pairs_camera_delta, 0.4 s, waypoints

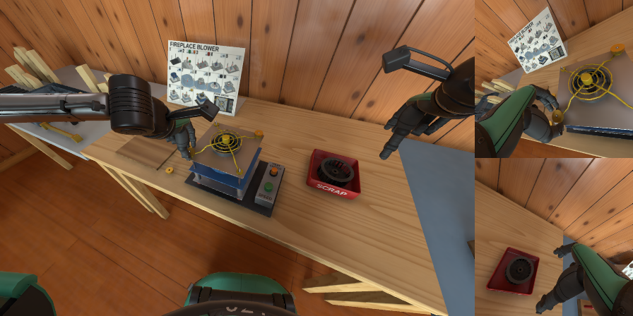R 350 -43 364, 1 66 75, 63 -59 51, 96, tips 15 -12 123, 23 106 124, 6 106 126, -10 40 66, -22 39 60. L -133 -23 433, 2 65 76, 8 75 -65, 32, tips 15 -23 124, 24 -71 125, 6 -71 126, -10 -40 66, -21 -40 59. Base. Head 4 41. Camera 479, -1 -65 -76

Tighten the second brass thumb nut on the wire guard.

R: position x=+0 y=+0 z=+0 rotation rx=-0.1 ry=+0.0 rz=+0.0 thumb thumb_x=+0 thumb_y=+0 thumb_z=+0 index index_x=+0 index_y=+0 index_z=+0 middle middle_x=+0 middle_y=+1 middle_z=+0 ring ring_x=+0 ring_y=+0 ring_z=+0 little little_x=+0 little_y=+0 little_z=+0 | L: position x=+2 y=+0 z=+1 rotation rx=-0.9 ry=-33.8 rz=-38.8 grip=+1 thumb thumb_x=+0 thumb_y=+0 thumb_z=+0 index index_x=+0 index_y=+0 index_z=+0 middle middle_x=+0 middle_y=+0 middle_z=+0 ring ring_x=+0 ring_y=+0 ring_z=+0 little little_x=-1 little_y=+0 little_z=-1 | base forward=+0 left=+0 turn_left=+0.0
